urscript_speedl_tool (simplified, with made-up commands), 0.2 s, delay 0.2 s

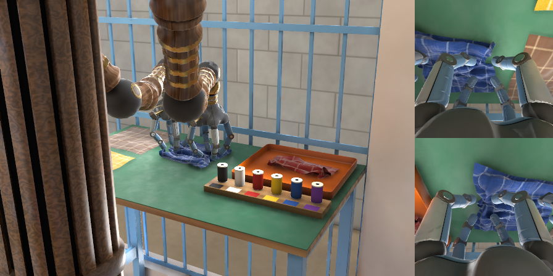R 0 602 1574, 2 100 2, -24 -2 97, 55, tips 0 -38 178, 38 0 178, 0 37 179, -37 0 179. L -137 601 1661, 2 100 3, -97 3 -24, 56, tips 0 38 179, 38 0 179, 0 -38 179, -37 0 179. Base. Camera 618, -1 33 94, 100 2 0

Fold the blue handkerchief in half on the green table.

right: speedl(in_tool([0.000, 0.001, 0.036, 0.00, 0.00, 0.00]), a=5)
right: rq_move(182)
right: set_thumb([0.000, 0.000, 0.000])
right: set_index([0.000, 0.000, 0.000])
right: set_middle([0.000, 0.000, 0.000])
right: set_ring([0.000, 0.000, 0.000])
left: speedl(in_tool([-0.002, 0.002, 0.035, 0.00, 0.00, 0.00]), a=5)
left: rq_move(182)
left: set_thumb([0.000, 0.000, 0.000])
left: set_index([0.000, 0.000, 0.000])
left: set_middle([0.000, 0.000, 0.000])
left: set_ring([0.000, 0.000, 0.000])
set_base([0.000, 0.000, 0.00])
